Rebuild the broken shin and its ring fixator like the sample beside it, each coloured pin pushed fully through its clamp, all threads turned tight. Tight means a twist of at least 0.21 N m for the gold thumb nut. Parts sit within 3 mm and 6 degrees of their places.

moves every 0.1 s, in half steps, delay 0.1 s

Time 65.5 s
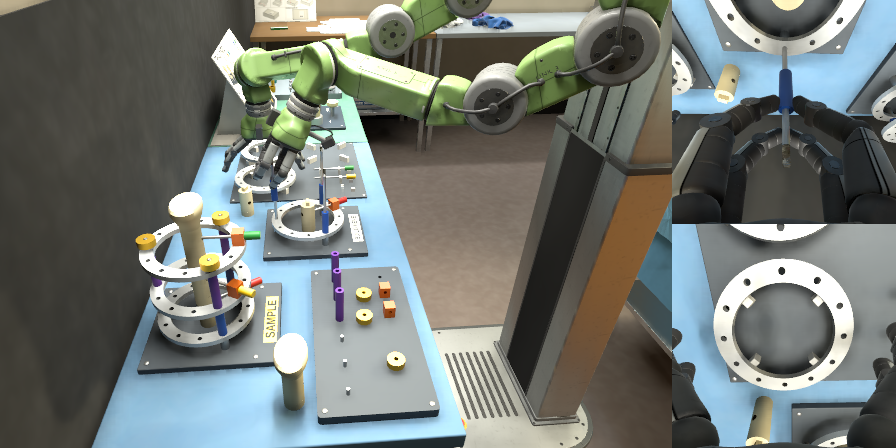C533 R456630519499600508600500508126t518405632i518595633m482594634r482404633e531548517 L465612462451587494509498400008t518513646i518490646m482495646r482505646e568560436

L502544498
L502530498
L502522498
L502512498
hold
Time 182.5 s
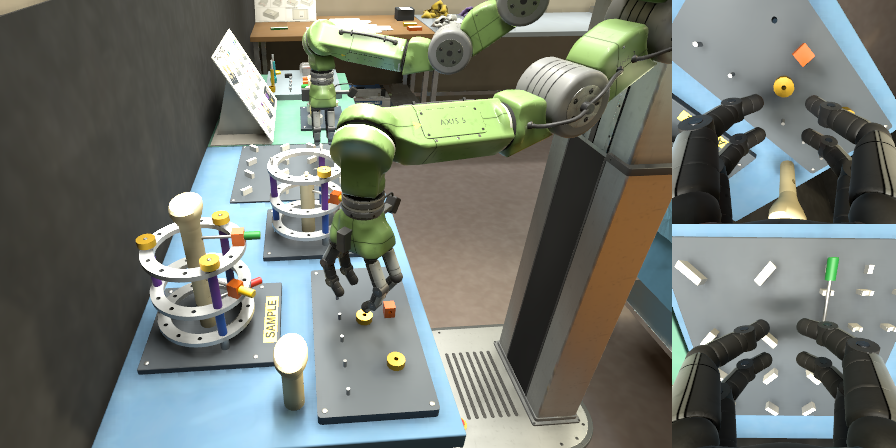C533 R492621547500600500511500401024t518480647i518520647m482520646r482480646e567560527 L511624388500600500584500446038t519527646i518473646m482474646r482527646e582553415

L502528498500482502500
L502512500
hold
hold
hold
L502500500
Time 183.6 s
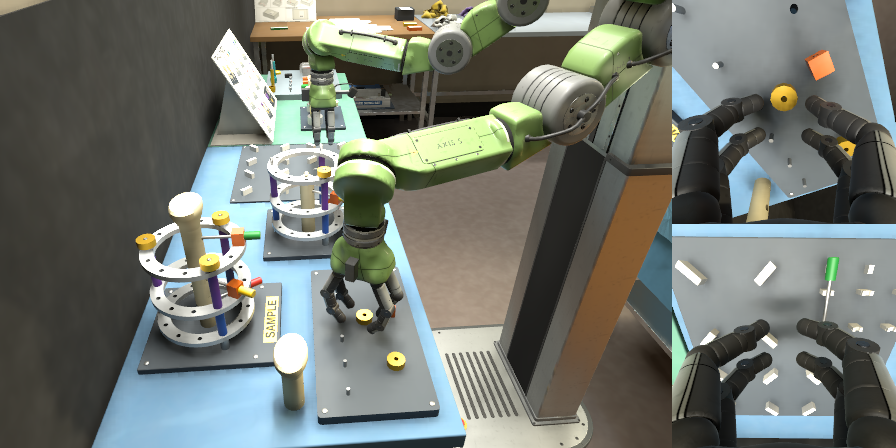C533 R492621547500600500511500401024t518480647i518520647m482520646r482480646e567560527 L511633388500600500590500457038t519527646i518473646m482474646r482527646e582555415

L500518500t500493500i500507500m500507500r500493500
L502510500t500488500i500511500m500511500r500489500
Lt500498499i500504499m500504499r500496499
Lt500490497i500515495m500515495r500485495
Lt500483492i500526488m500525488r500476488
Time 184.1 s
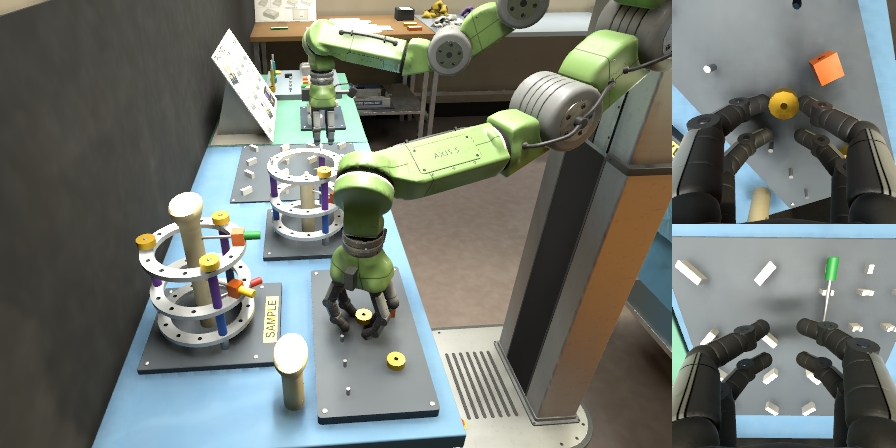C533 R492621547500600500511500401024t518480647i518520647m482520646r482480646e567560527 L511636388500600500590500457024t519520646i518481646m482483645r482517645e582557415

Lt500475489i500533484m500531484r500469484
Lt500477489m500521488r500479488
L502484500500496500500t500476489i500533484m500519490r500481490
L502466500500488500500
L501436504500472500500
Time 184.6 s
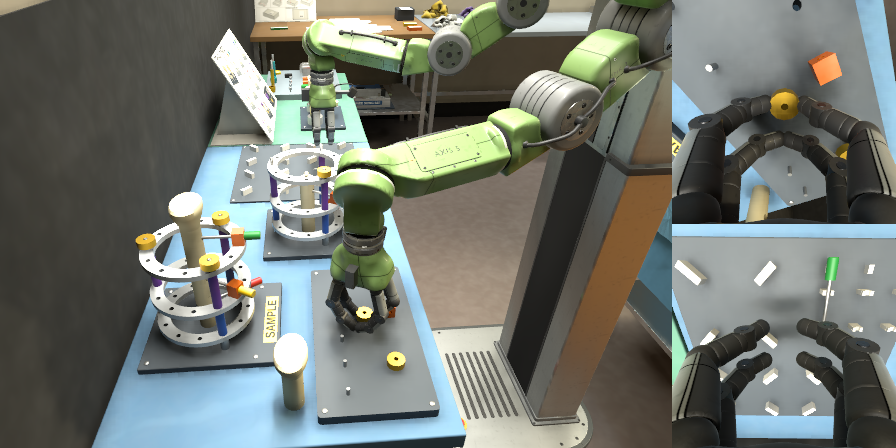C533 R492621547500600500511500401024t518480647i518520647m482520646r482480646e567560527 L511633388500600500592500460020t519518645i518482645m482495641r482505641e582556415

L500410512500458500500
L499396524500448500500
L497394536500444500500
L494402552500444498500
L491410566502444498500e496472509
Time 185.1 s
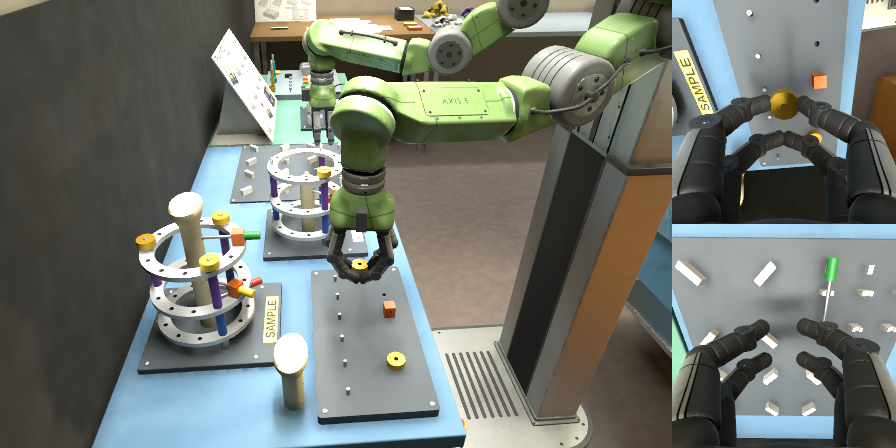C533 R492621547500600500511500401024t518480647i518520647m482520646r482480646e567560527 L510608395500600499600500503020t519518645i518482646m482495641r482505641e584546418

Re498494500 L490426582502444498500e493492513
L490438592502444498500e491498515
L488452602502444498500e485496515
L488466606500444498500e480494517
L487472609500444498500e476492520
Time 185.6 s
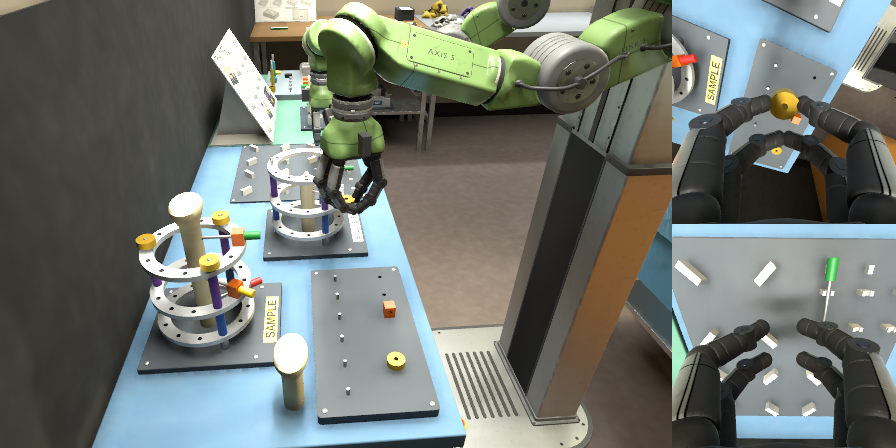C533 R492622547500600500511500401024t518480647i518520647m482520646r482480646e567560527 L506594419501600499586500550019t519517645i518482646m482495641r482505641e582544421

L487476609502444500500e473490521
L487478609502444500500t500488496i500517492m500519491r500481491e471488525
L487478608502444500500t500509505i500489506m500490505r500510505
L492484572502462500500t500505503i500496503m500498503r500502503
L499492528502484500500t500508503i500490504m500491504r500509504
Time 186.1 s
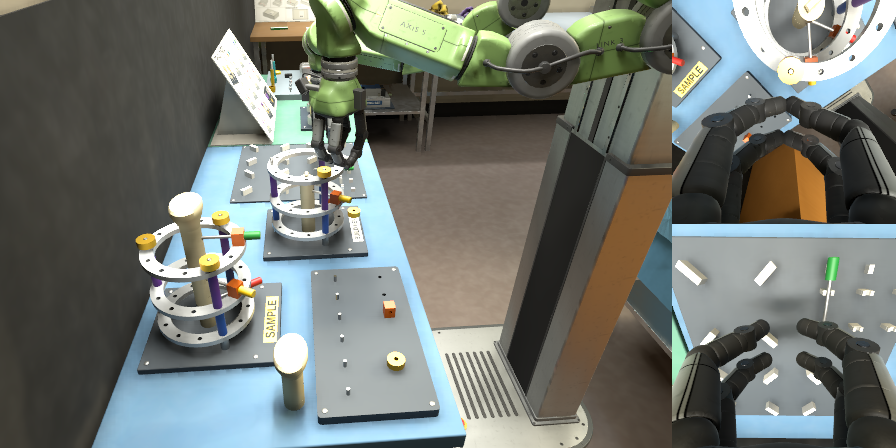C533 R492622547500600500511500401024t518480647i518520647m482520646r482480646e567560527 L502588445501600499556500583003t519511645i518492644m482492644r482509644e576540428

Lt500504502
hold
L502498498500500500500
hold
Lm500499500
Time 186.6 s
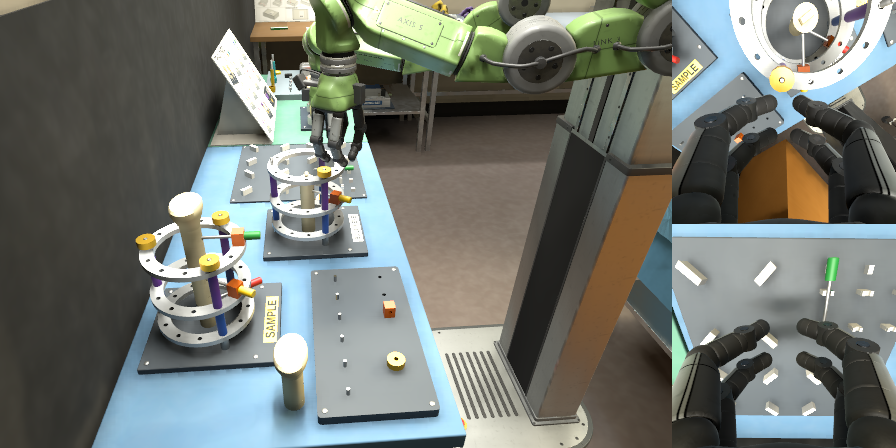C533 R492621547500600500511500401024t518480647i518520647m482520646r482480646e567560527 L503588446501600500554500584013t519515647i518486646m482486647r482515646e576540428

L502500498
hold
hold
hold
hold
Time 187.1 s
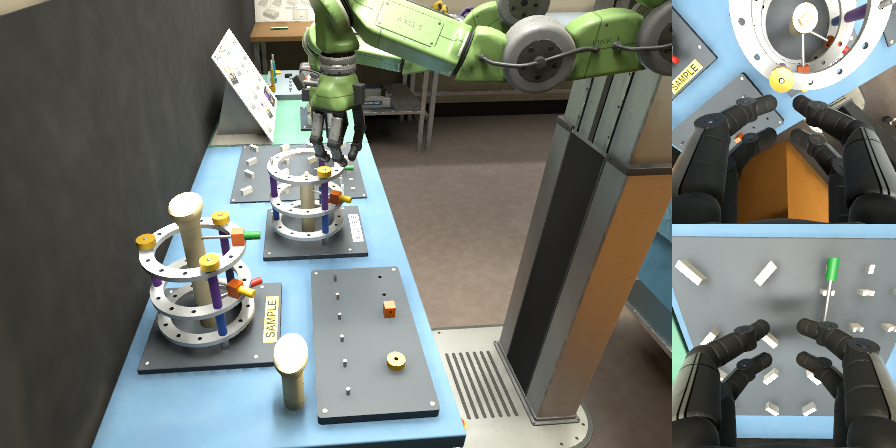C533 R492621547500600500511500401024t518480647i518520647m482520646r482480646e567560527 L503588446501600500554500584014t519515647i518486646m482485647r482515646e576540428

hold
R501500494500494500500t500498500i500503500m500503500r500498500 L503484496500504500500t500502500i500497500m500498500r500503500
R501500486500488500500t500493500i500507500m500507500r500494500e498498500 L504472489500508500500t500508500i500492500m500492500r500508500e496502497
R499500473500478500500t500494500r500494500e502502492 L512478462500520500500t500512500i500488500m500488500r500512500
R499502463500470500500 L517494434500530500500
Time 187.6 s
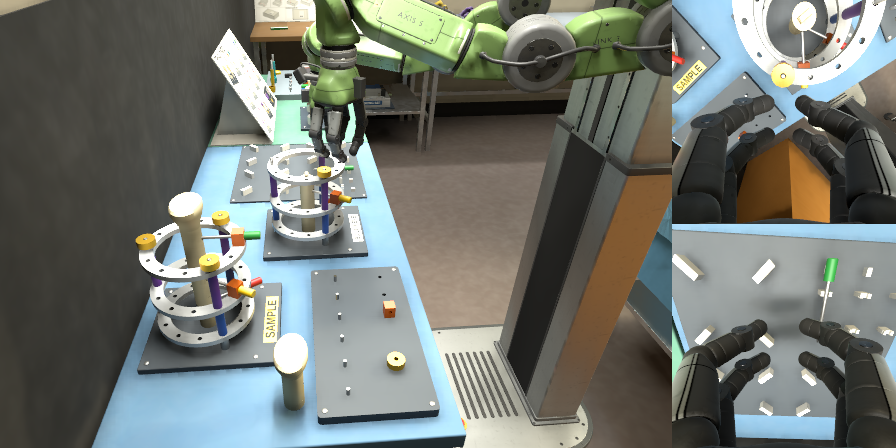C533 R492622544500600500519500402034t518474647i518525647m482525646r482475646e567560526 L503585443501600500560500580027t519522647i518479646m482479647r482521646e576541427

R498500457500466502500 L520512416500536500500
R498500457500464502500 L521524414500538500500
R498500457500462500500 L521534414500540500500
R498500457500462500500 L520536416500540500500
R498500457500462500500 L520538418498540500500
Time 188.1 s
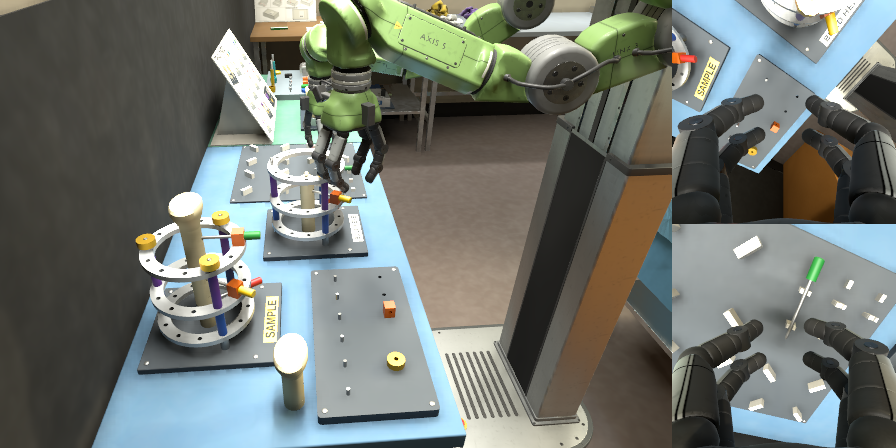C533 R491622533499600500550501413037t518473647i518527647m482527646r482473646e568561523 L508591421501600500583499555038t519527647i518473646m482473647r482527646e583548422

R498500459498464500500 L520538420498538502500
R496498458498464502500 L520538420498538502500
R498498457500464502500 L520538420500540500500
R498500457500462500500 L520538420500540500500
R498500457498462500500 L520540418498540500500
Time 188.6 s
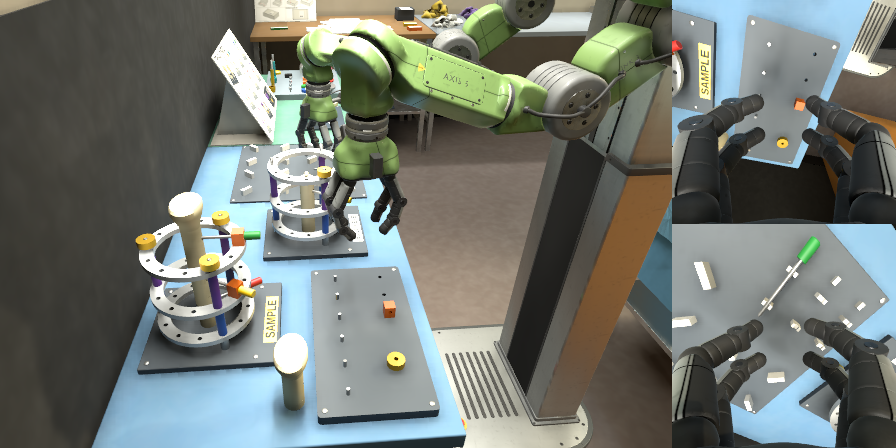C533 R490622522499600500576501434037t518473647i518527647m482527646r482473646e568562521 L513601400500600500597500523038t519527647i518473646m482473647r482527646e586556418

R498498457498464500500 L520540420498540502500
R498498459500464500500 L518538420498540502500
R496498458500462502500 L519540422498540502500
R498500459498462502500 L519542422498540500500
R498502459498464500500 L519546424500540500500
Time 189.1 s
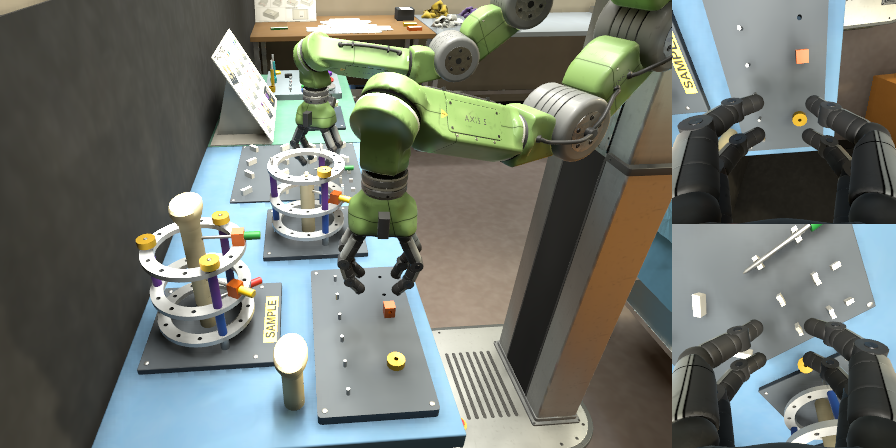C533 R489622511499600499593501463037t518473647i518527647m482527646r482473646e567562518 L518612380500600500599500488038t519527647i518473646m482473647r482527646e585562415

R498502459500464500500 L518548426500538500500
R498504459500462500500 L517556434498538500500
R498506459498462500500 L513558445498536502500
R497512461498464500500 L508552469498526502500
R497514465498464502500 L504540489498514502500
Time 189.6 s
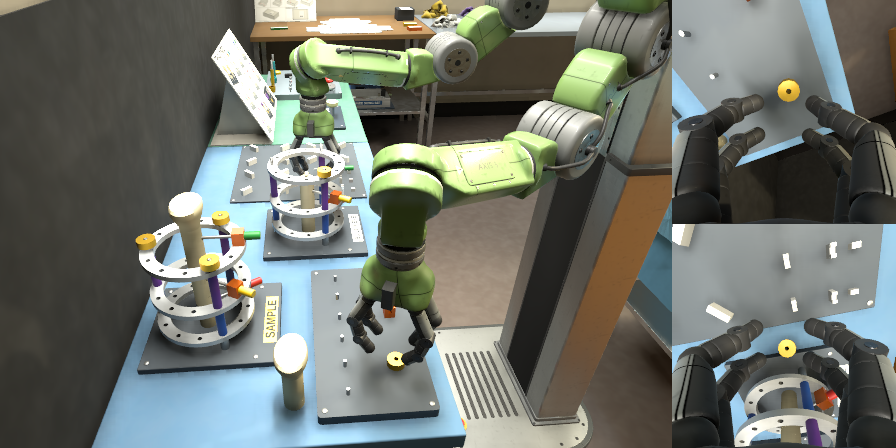C533 R488624500500600498600500496037t518473647i518527647m482527646r482473646e564562515 L521626364500600501591500458038t519527647i518473646m482473647r482527646e583567410

R499522471498464500500 L502522500
R500528478498466500500
R502530490500478500500
R500526498500490502500 L502498502500500500500
R502516500500496502500
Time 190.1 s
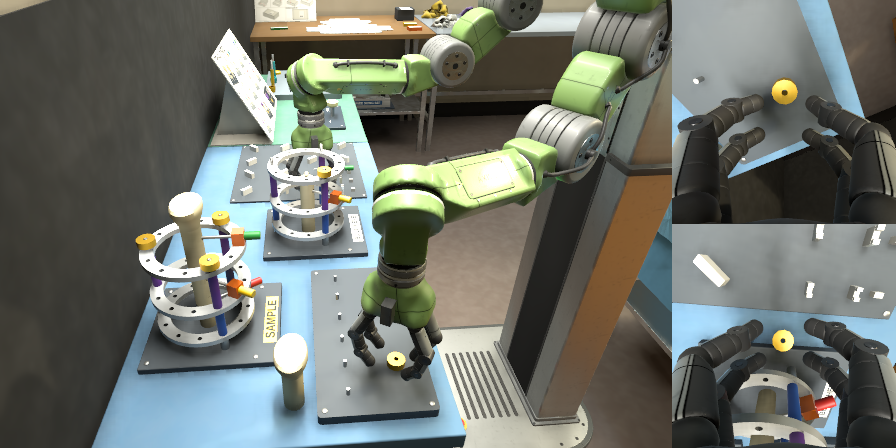C533 R488631495501600498598500519037t518473647i518527647m482527646r482473646e563563514 L521629364500600500590500456038t519527647i518473646m482473647r482527646e584568410

hold
hold
hold
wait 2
L500498502
R502498502 L499498504
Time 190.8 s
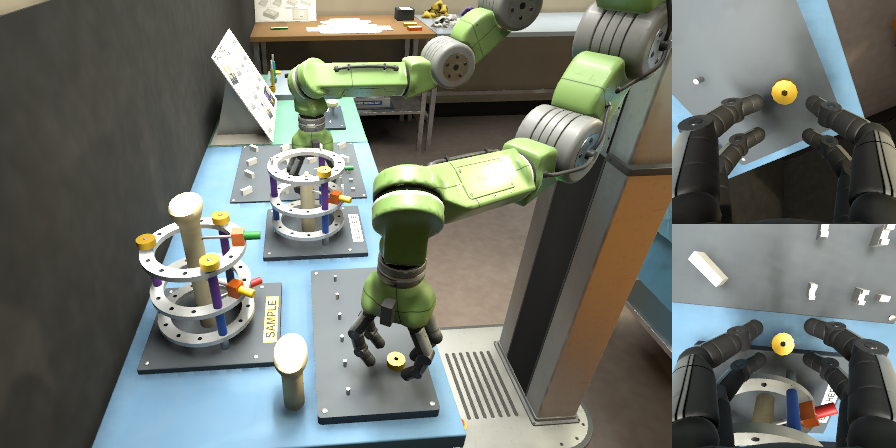C533 R488632495500600498598500520037t518473647i518527647m482527646r482473646e563564514 L521629364500600500590500456038t519527647i518473646m482473647r482527646e583568410

L501498504
hold
R502500502
hold
R500506502
R500518500498502500500
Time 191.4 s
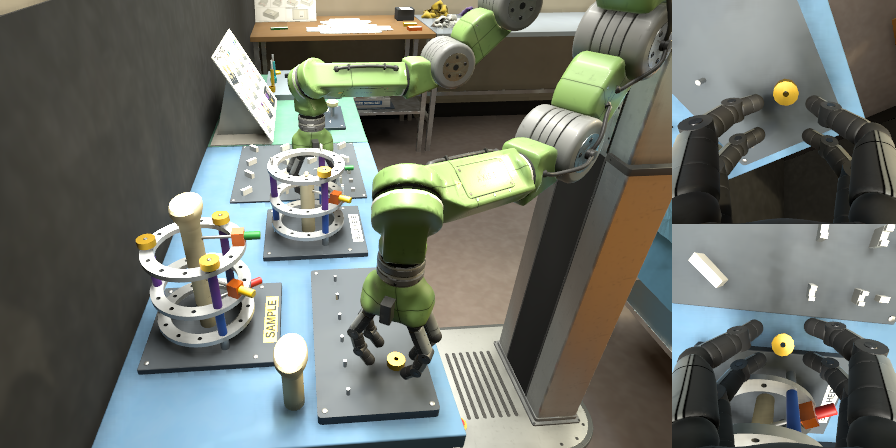C533 R488632495500600498598500520037t518473647i518527647m482527646r482473646e563564514 L521629364500600500590500456038t519527647i518473646m482473647r482527646e584568410

R500528500
R500532500
R500524500t500506500i500494500m500495500r500505500
R502514502t500511500i500488500m500490500r500511500
R504506501t500511500m500489500r500511500
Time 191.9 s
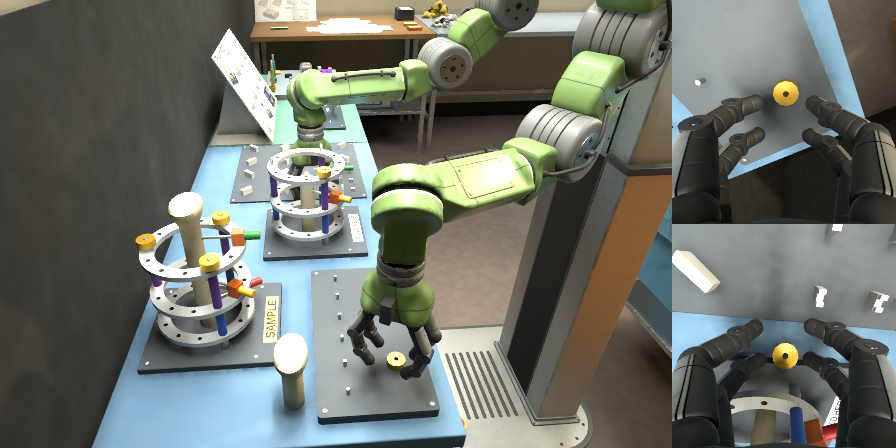C533 R487639495501600497598500519032t518476647i518525647m482525646r482475646e561565514 L521629364500600500590500456038t519527647i518473646m482473647r482527646e584568410

Rt500506498i500490497m500492498r500509498
Rt500512495i500480492m500480492r500520492
Rt500519490i500472484m500469484r500531484
Rt500518491i500474486m500468484r500533483
R502494502t500511494i500484491m500469485r500531484
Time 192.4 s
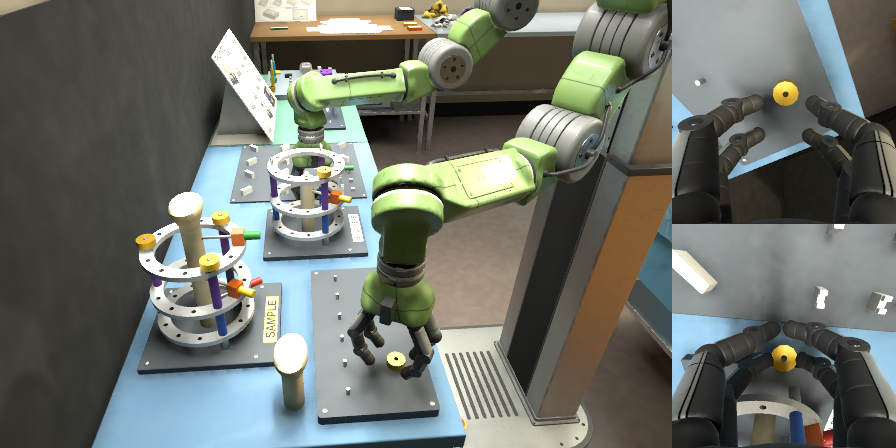C533 R487639495501600497598500519000t518493642i518503640m482518645r482482646e562565514 L521629364500600500590500456038t519527647i518473646m482473647r482527646e583568410

R502480502t500509495i500487493m500471486r500530485
R502458500504500501500i500488494m500472487r500529486
R502430498510502502500t500508495m500473487r500528486
R500408498516504503500t500507497i500490495m500475489r500526488
R503398496520506502500t500499500i500499500m500484494r500517494
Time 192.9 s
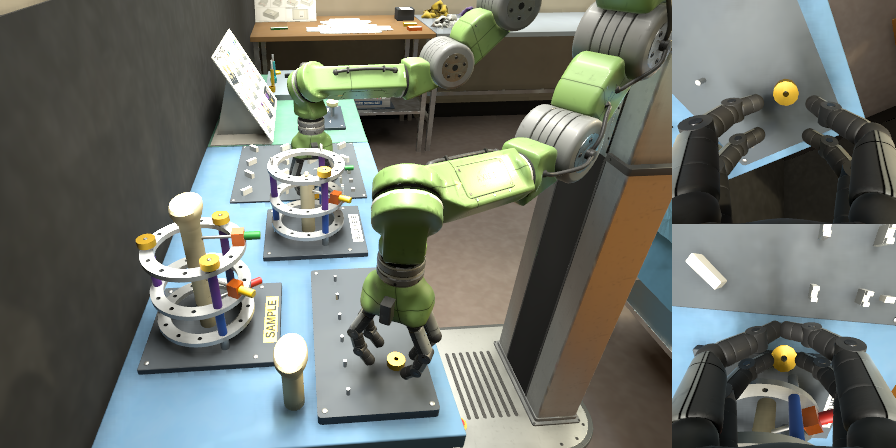C533 R487629495499600502598500518000t518492642i518503640m482518645r482482646e563562513 L521629364500600500590500456038t519527647i518473646m482473647r482527646e584568410

R503394494524508501500t500493503i500509504m500494499r500507498
R503392494526508501500t500490503i500513505m500498500r500503499
R503394493526508501500t500494502i500509503m500495499r500506498
R504394489524508501500t500507497i500492496m500482493r500518493
R507394485525508499500t500518491i500477487m500470485r500530485
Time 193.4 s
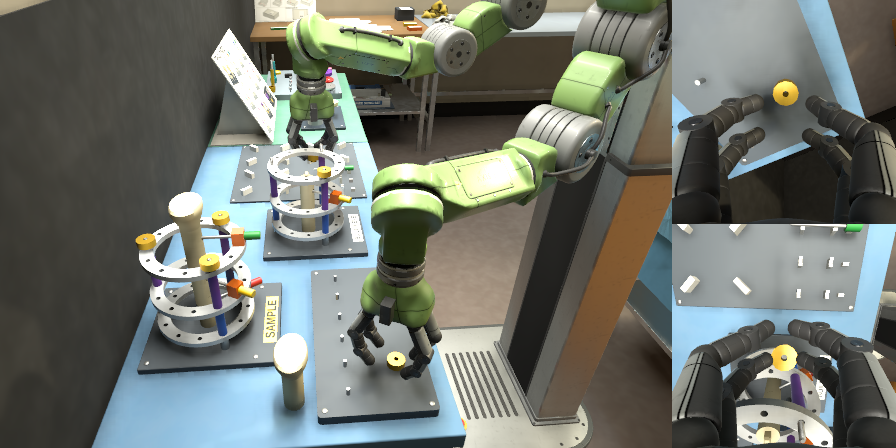C533 R488602494498597523599500512013t518484645i518513644m482519646r482481646e560552507 L521629364500600500590500456038t519527647i518473646m482473647r482527646e583568410

R511396476527508499500t500519491i500475486m500467483r500533483e480414466 Le498502500
R518418461527508499500t500510494i500485491m500469484r500531484e487408461 Le498504500
R528470442525508499500t500503499i500495498m500479491r500522491e492430456 Le498504500
R530516443520506500500t500496502i500505503m500488496r500512496e492460458 Le498506500
R519534467514504501500t500489504i500514506m500498500r500502500e493486472
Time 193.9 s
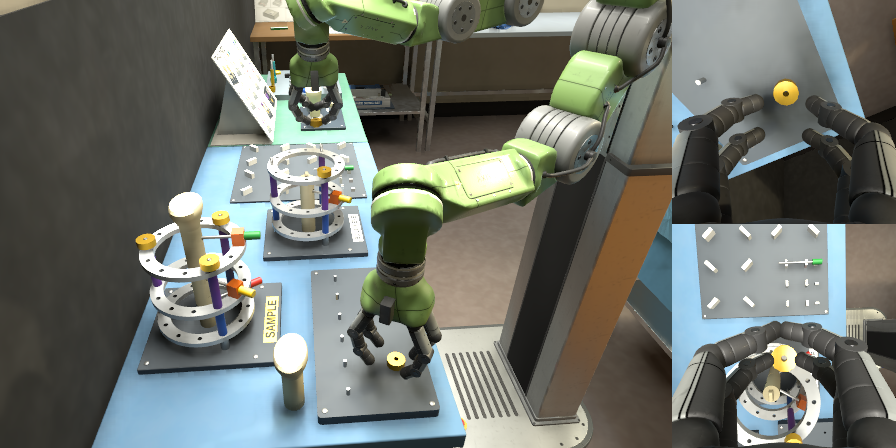C533 R492585484500590544600498504000t518492642i518503640m482518646r482482646e557535497 L521629364500600500590500456038t519527647i518473646m482473647r482527646e584568410

R506530491r500503499e494498489
R502516502t500500499i500500499m500488496r500513496
R501504504498500500500t500514493i500481490m500474488r500526488
Rt500521490i500472484m500467482r500534482
Rt500515493i500479489
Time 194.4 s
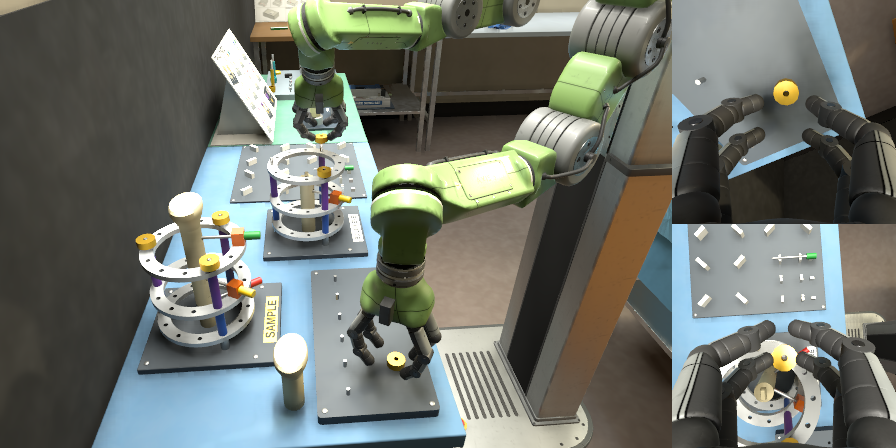C533 R493590482501588547600498503000t518491641i518504640m482518646r482482646e557535496 L521629364500600500590500456038t519527647i518473646m482473647r482527646e584569410

Rt500509496i500487493m500470485r500531484
Rt500502499i500496499m500479492r500522491
Rt500496502i500505503m500489497r500512496
R504498503t500489504i500515506m500498500r500502499
Ri500514505
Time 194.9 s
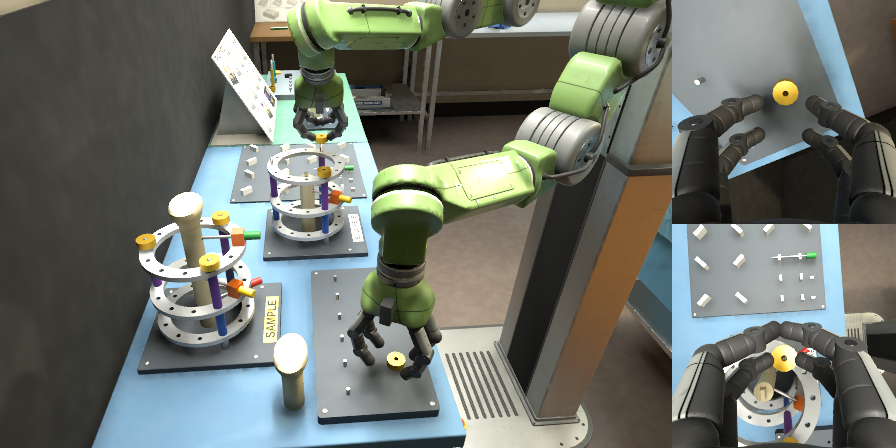C533 R493590482501588547600498503000t518490643i518505641m482519646r482482646e557535496 L521629364500600500590500456038t519527647i518473646m482473647r482527646e583569410

Rt500500499i500501500m500488496r500513496
Rt500514493i500481490m500475488r500526488
Rt500521490i500472484m500467482r500534482
Rt500515493i500478488m500467483r500532483
Rt500506498i500491496m500474488r500526488
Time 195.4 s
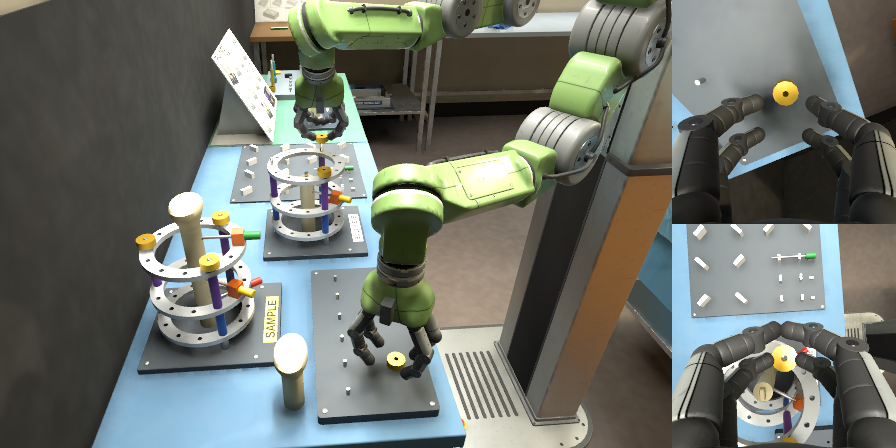C533 R494590482501588547600498503000t518492641i518503639m482518645r482482645e557535496 L521629364500600500590500456038t519527647i518473646m482473647r482527646e583569410

Rt500499501i500500501m500483494r500517494
Rt500492503i500510504m500493498r500507498
Rt500489504i500514506m500498500r500502500
Rt500494502i500509503m500495498r500506498
Rt500507497i500491496m500481493r500519492
Rt500519491i500475486m500469484r500532484
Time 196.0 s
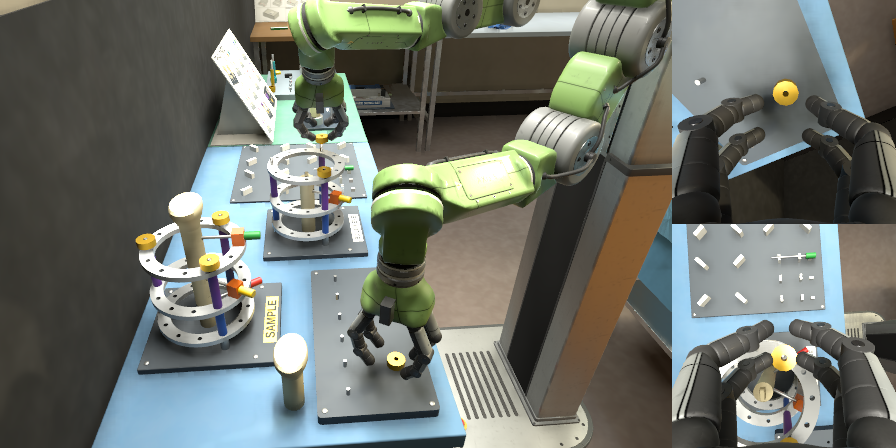C533 R494590482501588547600498503015t518483645i518514645m482519646r482481646e557535496 L521629364500600500590500456038t519527647i518473646m482473647r482527646e584569410

Rt500519491i500474485m500467483r500533482
Rt500510496i500486492m500470485r500531485
Rt500503499i500496498m500479491r500522490
Rt500496502i500505503m500488496r500512496
Rt500489504i500514506m500498500r500502500
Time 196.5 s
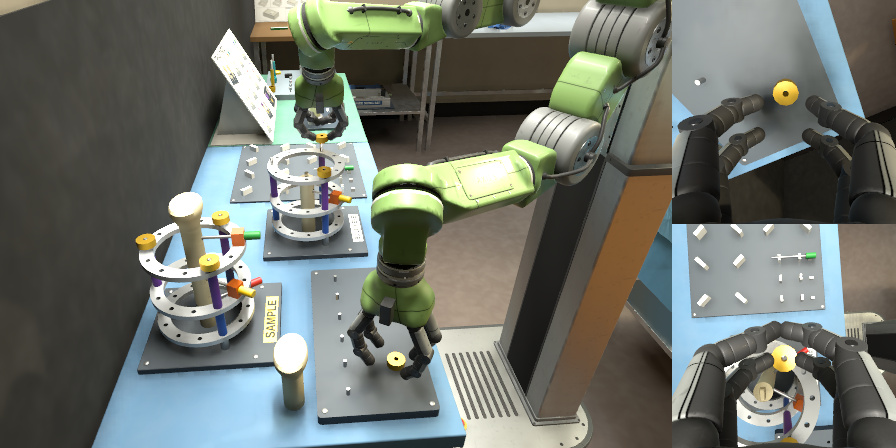C533 R494590482501588547600498503000t518491642i518504640m482518645r482482646e557535496 L521629364500600500590500456038t519527647i518473646m482473647r482527646e583569410

hold
Rt500499500i500501500m500488496r500513496
Rt500514494i500481491m500475489r500526488
R502502502t500521490i500472484m500467482r500534482
R500504502i500478488m500467483
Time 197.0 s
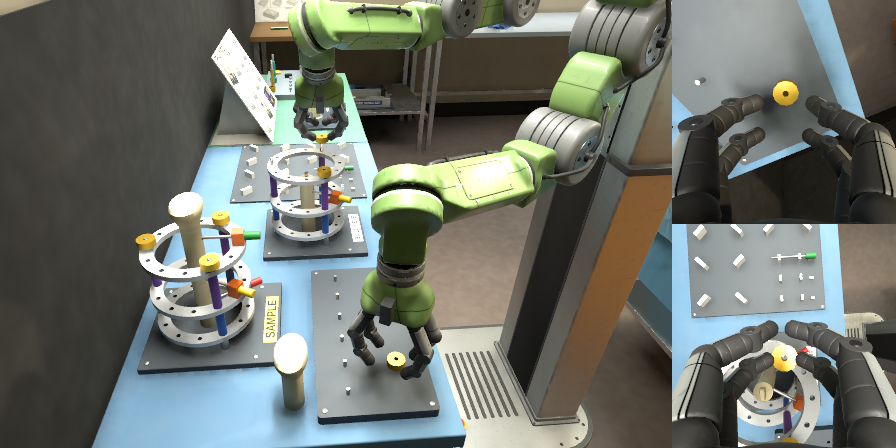C533 R494590482501588547600498503000t518492641i518503640m482518646r482482646e557535496 L521629364500600500590500456038t519527647i518473646m482473647r482527646e583569410

R500508502t500508496i500489494m500471486r500529486
R502510502t500501499i500498499m500480492r500520491
R502512502t500494502i500507503m500490497r500510496
R502510502t500489504i500514506m500498500r500502500
R502508502i500513505
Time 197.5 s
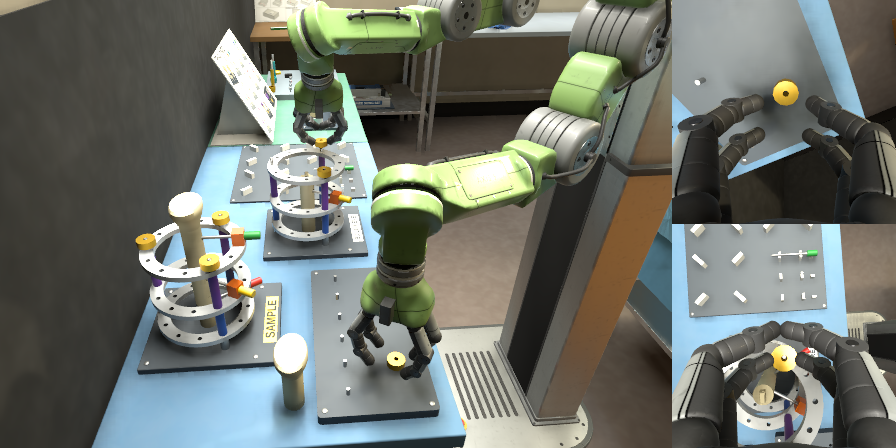C533 R493593482501588547600498503005t518487643i518508642m482519646r482481646e556536496 L521629364500600500590500456038t519527647i518473646m482473647r482527646e583569410

R504508503t500503499i500497498m500485494r500515494
R504506503t500516493i500479489m500472487r500528487
Rt500521490i500472485m500467483r500533482
Rt500514493i500481489
Rt500505498i500493497m500476489r500525489
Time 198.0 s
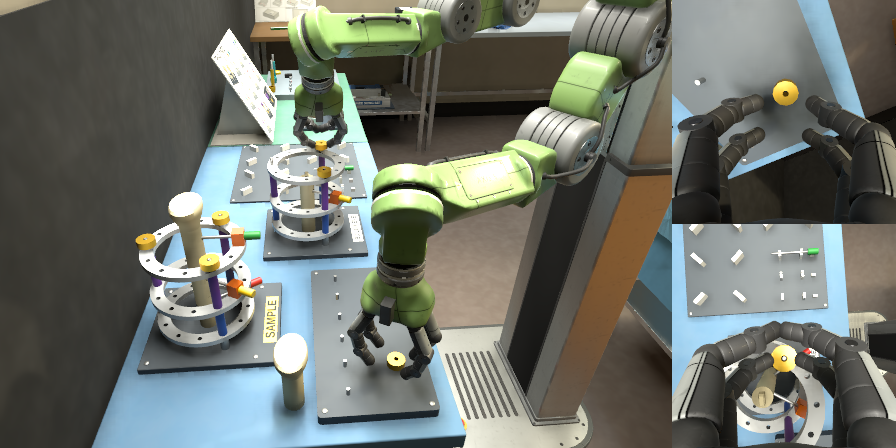C533 R493594482501588547600498503000t518492642i518503640m482518646r482482645e557537496 L521629364500600500590500456038t519527647i518473646m482473647r482527646e584569410

Rt500498501i500503502m500485495r500515495
Rt500491503i500512505m500496499r500505499
Rt500490504i500514506m500498500r500502500
Ri500512504m500499499 L502504502
R502500502t500492502i500511503m500502500r500498500 L504514503
Rt500490501i500512501m500507500r500494500 L506524503
Rt500490500i500512501m500508500r500492500 L504528503
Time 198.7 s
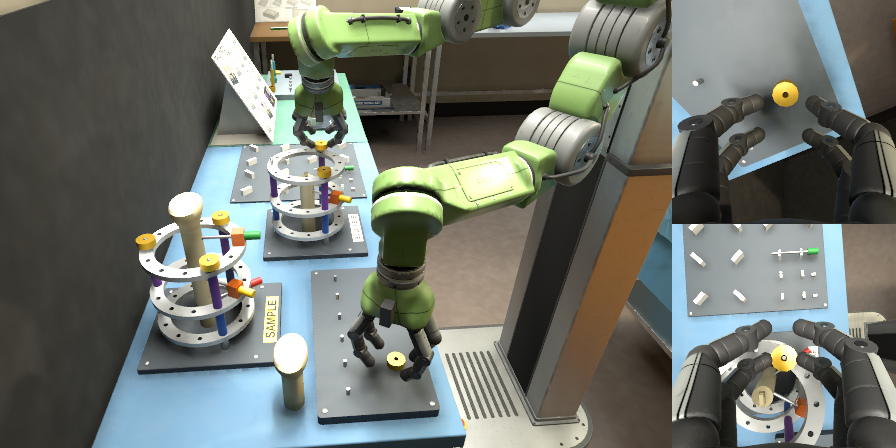C533 R493594482501588547600498503023t518479646i518519646m482520646r482480646e557537496 L521631364500600500590500456038t519527647i518473646m482473647r482527646e584569410

Rt500494500r500493500 L502522502t500494500i500504500m500505500r500496500
Ri500504500m500504500 L502514502t500489500i500510500m500511500r500490500
Lt500489500i500511500m500511500r500489500
Ri500499500 Lt500494498i500507498m500508498r500492498
Ri500499500 L502498502t500487494i500519492m500518492r500482493
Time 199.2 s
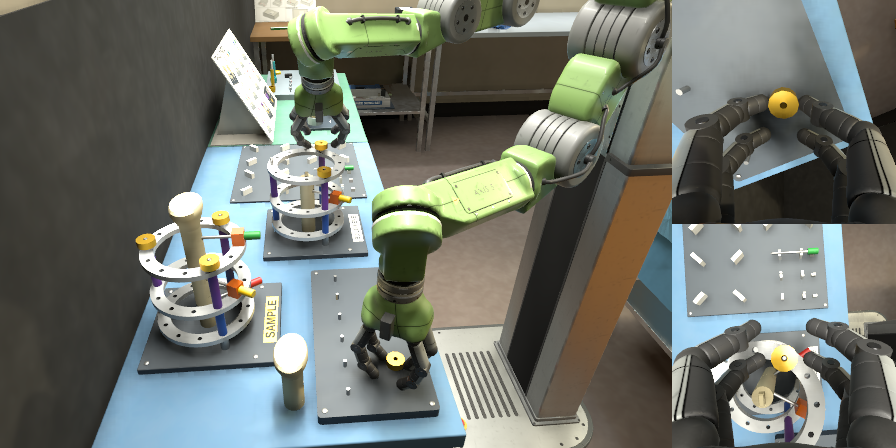C533 R493594482501588547600498503041t518472646i518529646m482528646r482472646e557537496 L521636364500600500590500456024t519519647i518479647m482482647r482518646e584569410

Lt500478489i500531484m500527485r500473486
Lt500476488i500533483m500527485r500473485
R502492498 L502490502500496500500t500475488i500534483m500519490r500480489
R503478494 L499474506500490500500t500476489r500481490
R502460492498504500500t500504500i500496500m500496500r500504500 L492456521500480500500
